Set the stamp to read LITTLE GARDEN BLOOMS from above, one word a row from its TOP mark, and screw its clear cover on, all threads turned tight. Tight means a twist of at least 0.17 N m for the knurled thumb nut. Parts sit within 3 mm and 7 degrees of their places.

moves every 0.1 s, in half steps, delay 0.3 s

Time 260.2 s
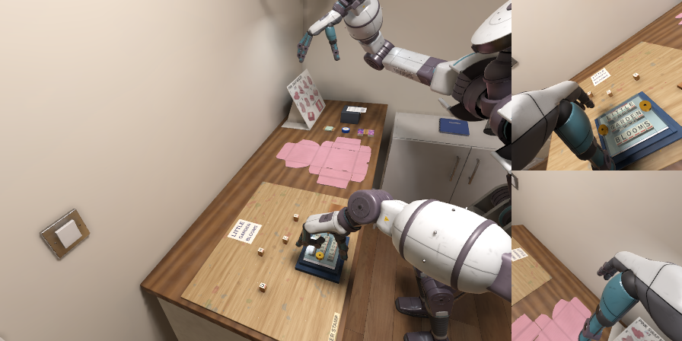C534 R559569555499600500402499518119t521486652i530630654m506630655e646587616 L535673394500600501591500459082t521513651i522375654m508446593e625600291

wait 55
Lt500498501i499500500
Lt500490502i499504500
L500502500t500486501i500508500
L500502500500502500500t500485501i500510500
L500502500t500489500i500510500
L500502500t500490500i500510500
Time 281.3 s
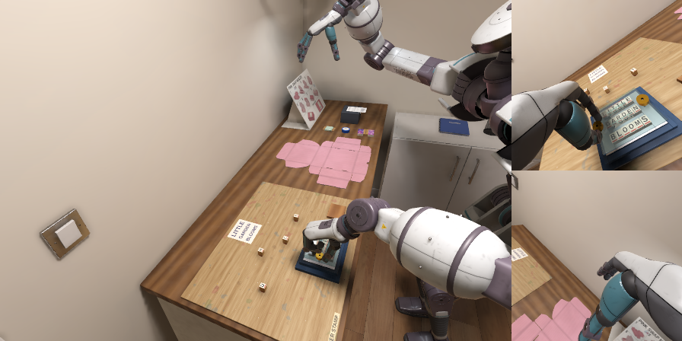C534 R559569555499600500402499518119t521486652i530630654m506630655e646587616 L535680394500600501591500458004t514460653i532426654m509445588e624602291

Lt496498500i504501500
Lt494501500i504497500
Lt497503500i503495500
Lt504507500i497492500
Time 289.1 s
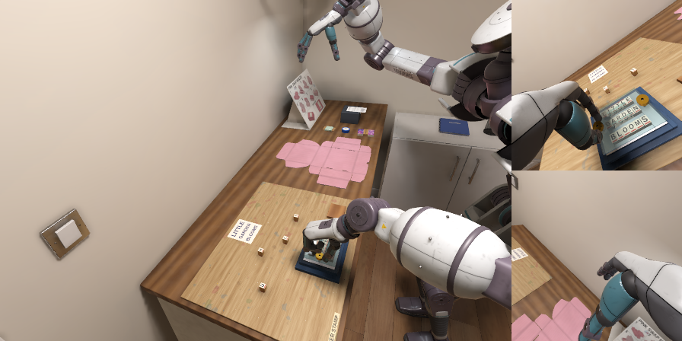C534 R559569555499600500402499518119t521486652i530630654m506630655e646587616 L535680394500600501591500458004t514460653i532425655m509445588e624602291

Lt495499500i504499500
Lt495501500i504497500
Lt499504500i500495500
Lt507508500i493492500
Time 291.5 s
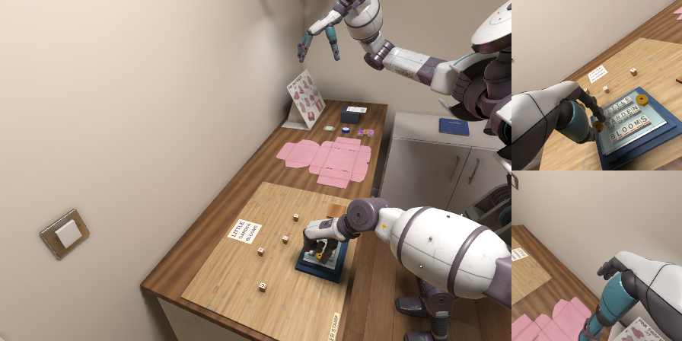C534 R559569555499600500402499518119t521486652i530630654m506630655e646587616 L535680394500600501591500458000t506456653i540430655m509445588e624602291

Lt518509500i484492500
Lt515505500i487496500
Lt509498499i493502499
Lt503492499i498508499
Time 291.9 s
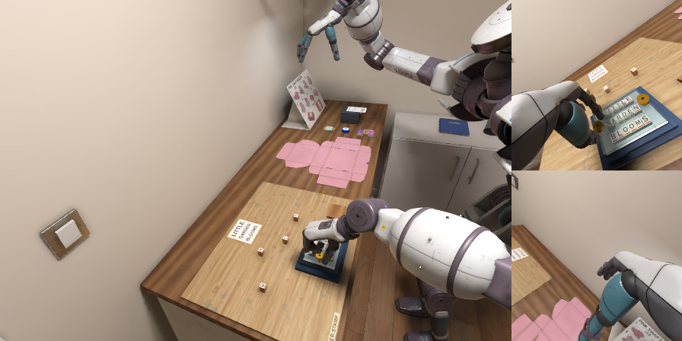C534 R559569555499600500402499518119t521486652i530630654m506630655e646587616 L535680394500600501591500458011t515464653i531420655m509445588e624602291

Lt501489498i501512498
Lt498491498
Lt497492498
Lt496491498i503509497
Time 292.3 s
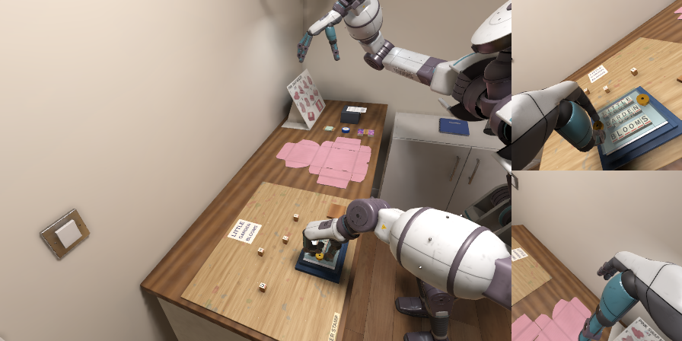C534 R559569555499600500402499518119t521486652i530630654m506630655e646587616 L535680394500600501591500458008t523462653i523422655m509445588e624602291

Lt495490498i505510497
Lt494489498i506511497
Lt495488499i506511498
Lt496487499i505512498
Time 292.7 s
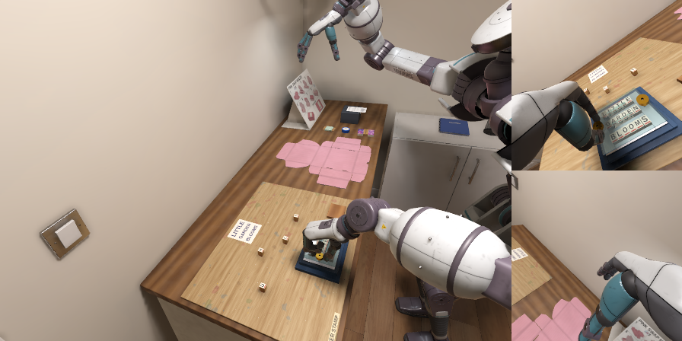C534 R559569555499600500402499518119t521486652i530630654m506630655e646587616 L535680394500600501591500458007t519462653i526423655m509445588e624602291

Lt497487499i503512498
Lt499487498i502511497
Lt496497499i504502499
Lt495500500i505499500
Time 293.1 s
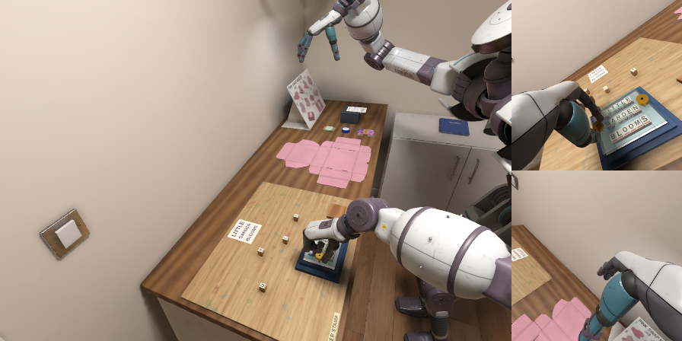C534 R559569555499600500402499518119t521486652i530630654m506630655e646587616 L535680394500600501591500458001t510458653i535428655m509445588e624602291

Lt496502500i504497500
Lt500505500i499494500
Lt509509500i492491500
Lt516510500i485491500
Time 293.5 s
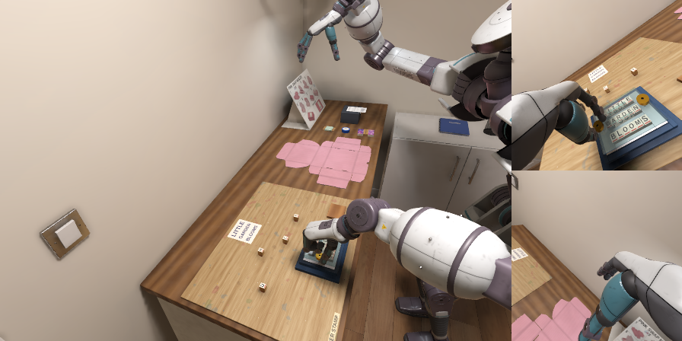C534 R559569555499600500402499518119t521486652i530630654m506630655e646587616 L535680394500600501591500458000t504456653i541429655m509445588e624602291

Lt517507499i485494500
Lt511501499i490500500
Lt505494499i496506499
Lt501489499i500511499
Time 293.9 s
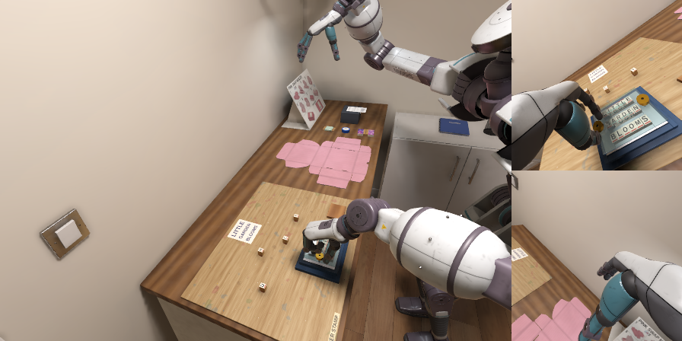C534 R559569555499600500402499518119t521486652i530630654m506630655e646587616 L535680394500600501591500458013t518466653i527419655m509445588e624602291

Lt499490498i502511498
Lt498491498
Lt497491498
Lt496491498i504509497
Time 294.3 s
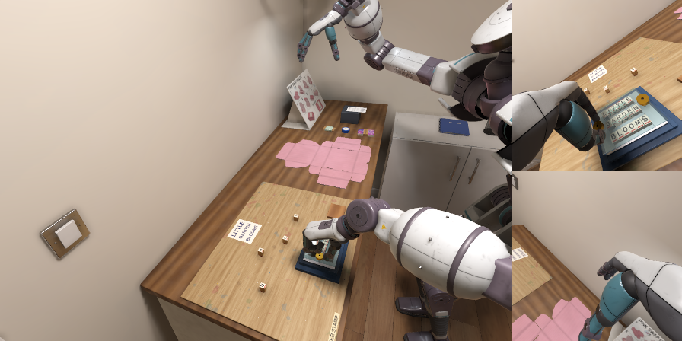C534 R559569555499600500402499518119t521486652i530630654m506630655e646587616 L535680394500600501591500458008t523462653i524423655m509445588e624602291

Lt495490498i506510497
Lt494488498i507511497
Lt494487499i505512498
Lt496486499i504512498
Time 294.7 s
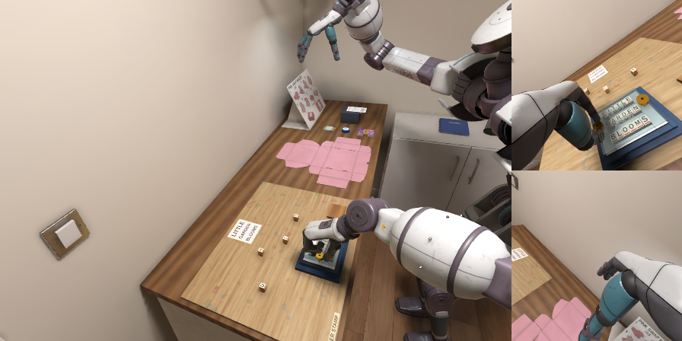C534 R559569555499600500402499518119t521486652i530630654m506630655e646587616 L535680394500600501591500458007t518462653i528423655m509445588e624602291

Lt498486498i502512497
Lt495495499i503504499
Lt495499500i504500500
Lt495501500i504498500
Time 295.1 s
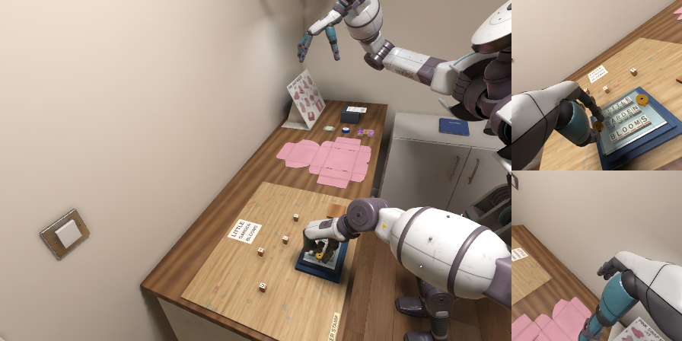C534 R559569555499600500402499518119t521486652i530630654m506630655e646587616 L535680394500600501591500458000t509457653i537429655m509445588e624602291

Lt499503500i502496500
Lt506507500i495492500
Lt513510500i487491500
Lt517508499i483492500
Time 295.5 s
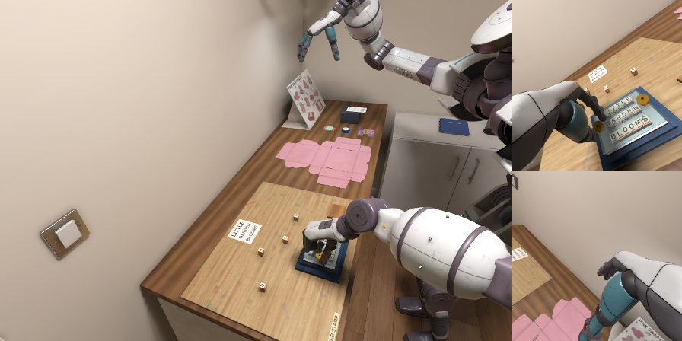C534 R559569555499600500402499518119t521486652i530630654m506630655e646587616 L535680394500600501591500458000t503457653i541428655m509445588e624602291

Lt514504499i488497500
Lt508497499i495504499
Lt503491499i500510499
Lt501489498i501512498
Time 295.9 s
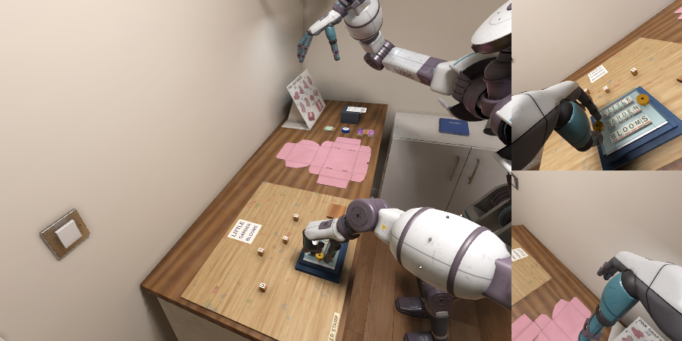C534 R559569555499600500402499518119t521486652i530630654m506630655e646587616 L535680394500600501591500458014t521466653i524418655m509445588e624602291

Lt498491498
Lt497492498i502509497
Lt496491498i504510497
Lt495490498i505510497
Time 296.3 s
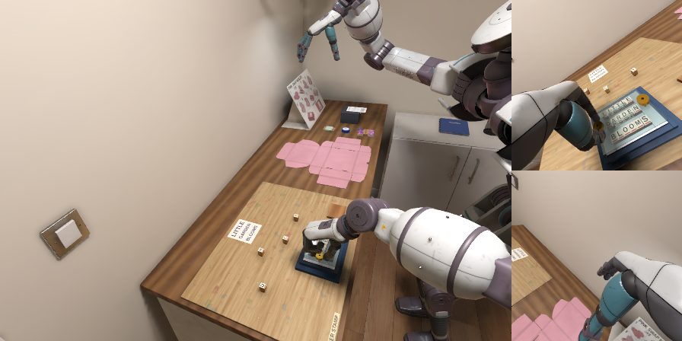C534 R559569555499600500402499518119t521486652i530630654m506630655e646587616 L535680394500600501591500458008t523462653i523422655m509445588e624602291

Lt494489499i506510498
Lt495488499i506511498
Lt496487499i505512498
Lt497487498i503512497
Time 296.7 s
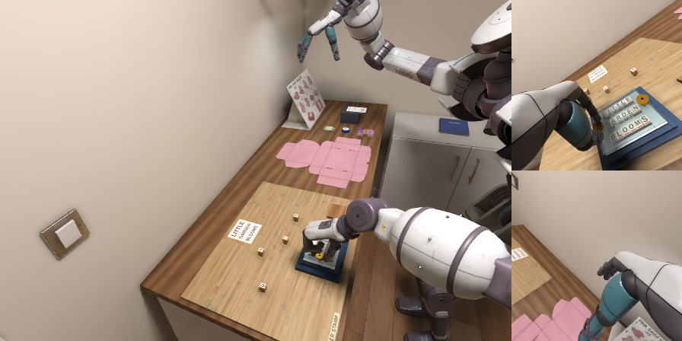C534 R559569555499600500402499518119t521486652i530630654m506630655e646587616 L535680394500600501591500458006t516461653i529424655m509445588e624602291

Lt499487498i501511497
Lt496497500i504501500
Lt495501500i505498500
Lt496503500i503497500
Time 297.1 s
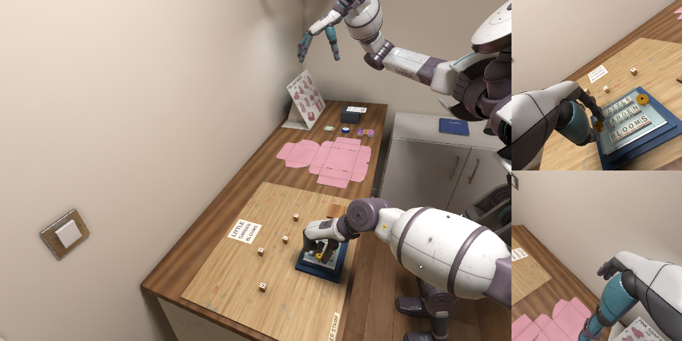C534 R559569555499600500402499518119t521486652i530630654m506630655e646587616 L535680394500600501591500458000t508456653i537430655m509445588e624602291

Lt502506500i498493500
Lt510509500i490491500
Lt517509500i484491500
Lt516506499i486495500
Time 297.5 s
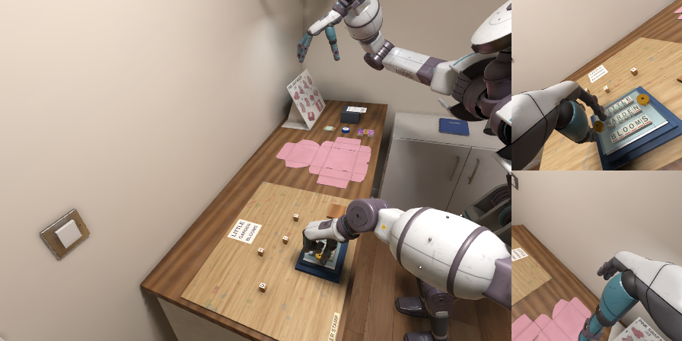C534 R559569555499600500402499518119t521486652i530630654m506630655e646587616 L535680394500600501591500458002t504458653i540427654m509445588e624602291

Lt510500499i492501500
Lt504493499i498508499
Lt502489498i501512498
Lt499490498i501510498
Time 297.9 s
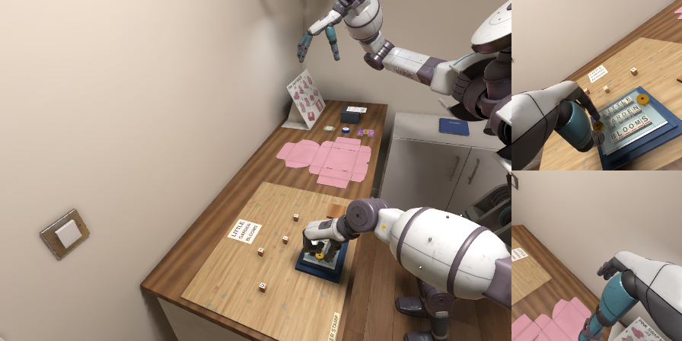C534 R559569555499600500402499518119t521486652i530630654m506630655e646587616 L535680394500600501591500458013t522465653i524419655m509445588e624602291

Lt498492498
Lt497491498i503509498
Lt496491498i505510497
Lt494489498i506510497
Lt494488498i506511497
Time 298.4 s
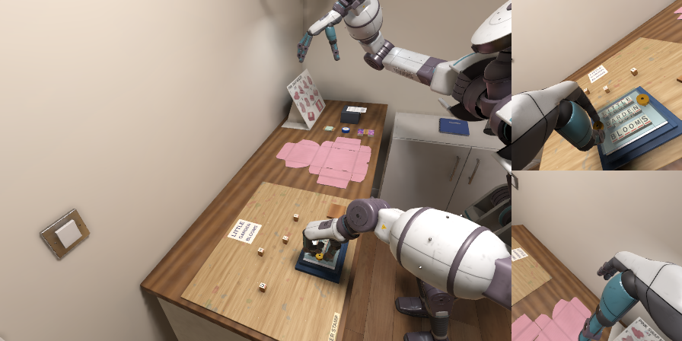C534 R559569555499600500402499518119t521486652i530630654m506630655e646587616 L535680394500600501591500458008t522462653i524423655m509445588e624602291

Lt494487499i505512498
Lt496486499i504512498
Lt498486499i502512498
Lt496496499i503503499
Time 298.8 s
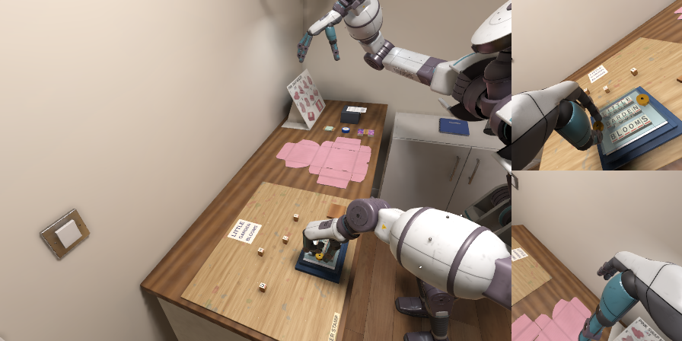C534 R559569555499600500402499518119t521486652i530630654m506630655e646587616 L535680394500600501591500458005t514461653i532425655m509445588e624602291

Lt495499499i504499499
Lt495501500i504497500
L498502499t499504500i501495500
Lt507508500i493492501
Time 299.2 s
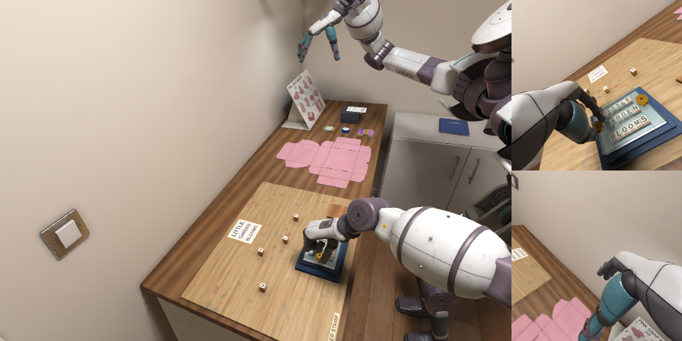C534 R559569555499600500402499518119t521486652i530630654m506630655e646587616 L535680394500600501591500458000t507456653i538430655m509445588e624602291

Lt515510499i486491500
Lt518508499i484493500
Lt513502499i490499499
Lt507495499i496505499
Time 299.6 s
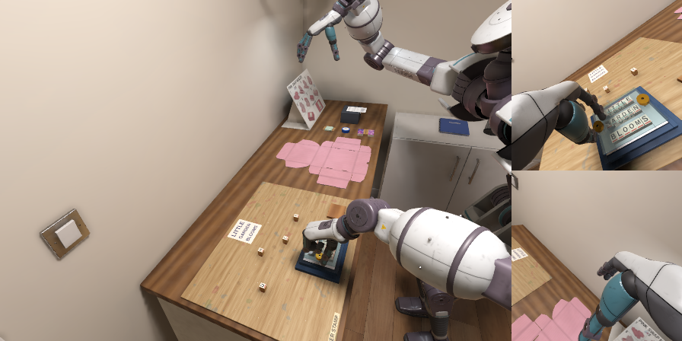C534 R559569555499600500402499518119t521486652i530630654m506630655e646587616 L535680394500600501591500458006t508461653i537423655m509445588e624602291

Lt502490499i500510499
Lt501489499i501511499
Lt498492499i501510498
Lt497492498i502509497
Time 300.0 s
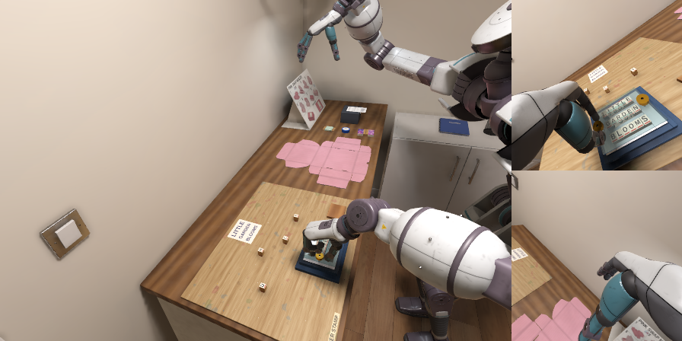C534 R559569555499600500402499518119t521486652i530630654m506630655e646587616 L535680394500600501591500458010t523463652i524421654m509445588e624602291

Lt495491498i504510497
Lt495490498i506510497
Lt494489498i506511497
Lt495488498i506512497
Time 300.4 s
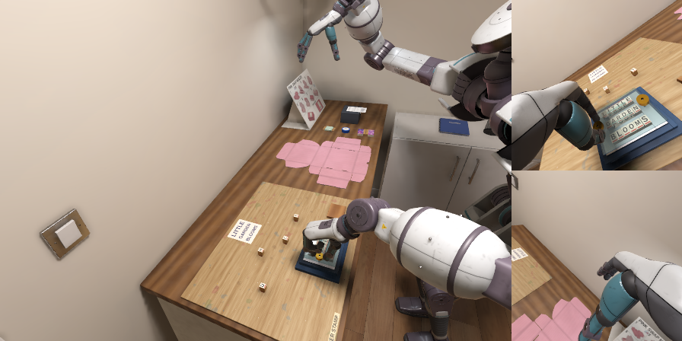C534 R559569555499600500402499518119t521486652i530630654m506630655e646587616 L535680394500600501591500458008t521462653i524423655m509445588e624602291

Lt496487499i504512498
Lt498487499i503512498
Lt500488499i500511498
Lt495498500i503501500
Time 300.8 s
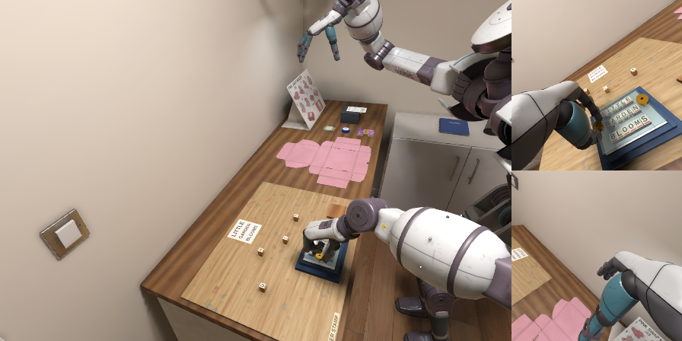C534 R559569555499600500402499518119t521486652i530630654m506630655e646587616 L535680394500600501591500458003t512459653i534426654m509445588e624602291

Lt495501500i505498500
Lt497503500i503496500
Lt504507500i497492500
Lt512510500i489490500
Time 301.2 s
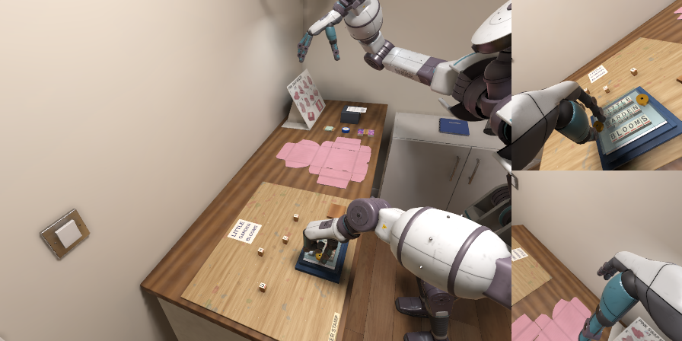C534 R559569555499600500402499518119t521486652i530630654m506630655e646587616 L535680394500600501591500458000t506455653i538430655m509445588e624602291

Lt517509499i484491500
Lt515505499i487496500
Lt509498499i493503499
Lt503492499i498509499
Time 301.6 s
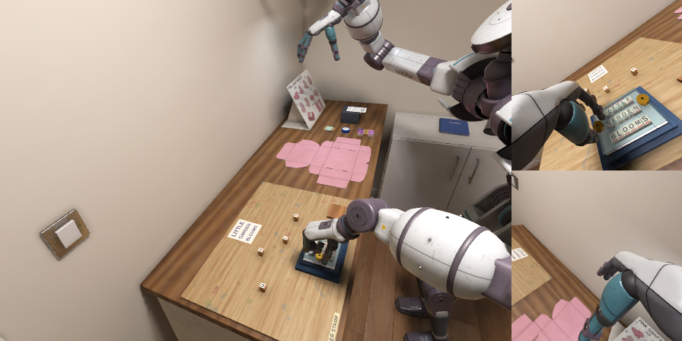C534 R559569555499600500402499518119t521486652i530630654m506630655e646587616 L535680394500600501591500458010t512463654i534421655m509445588e624602291

Lt501489498i501511498
Lt498491498i501510498
Li502509498
Lt496491498i503509497
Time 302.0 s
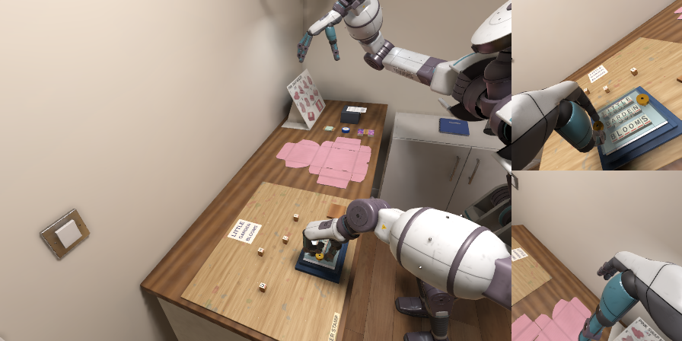C534 R559569555499600500402499518119t521486652i530630654m506630655e646587616 L535680394500600501591500458009t523463653i523422655m509445588e624602291

Lt495490498i505510497
Lt494489498i506510497
Lt494488499i506511498
Lt495486499i505512498
Lt496486499i503512498
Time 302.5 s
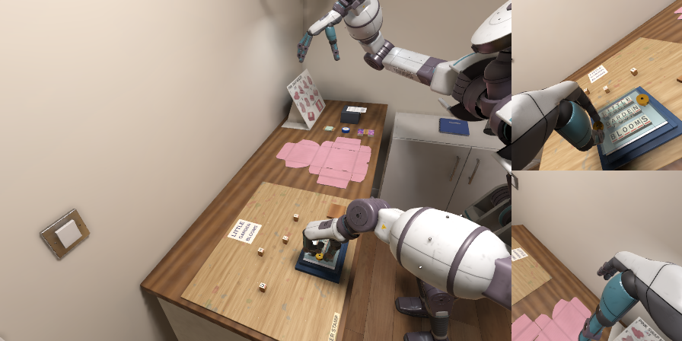C534 R559569555499600500402499518119t521486652i530630654m506630655e646587616 L535680394500600501591500458007t519462653i527423654m509445588e624602291

Lt499486498i502512497
Lt496496499i504502500
Lt495500499i505499500
Li503497500
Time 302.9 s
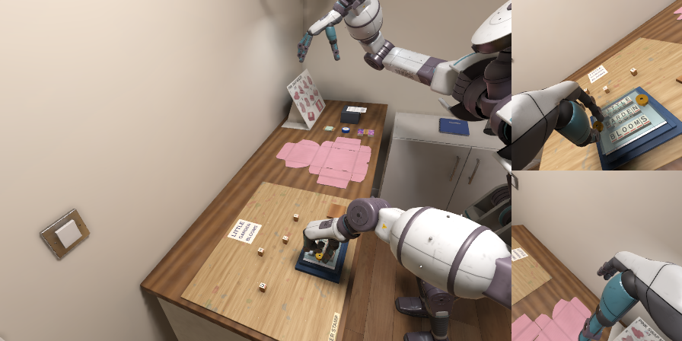C534 R559569555499600500402499518119t521486652i530630654m506630655e646587616 L536680394500600501591500458000t509457654i536428655m509445588e624602291

Lt500505500i499494500
Lt508509500i491491500
Lt515510500i485491500
Lt517507500i485494500
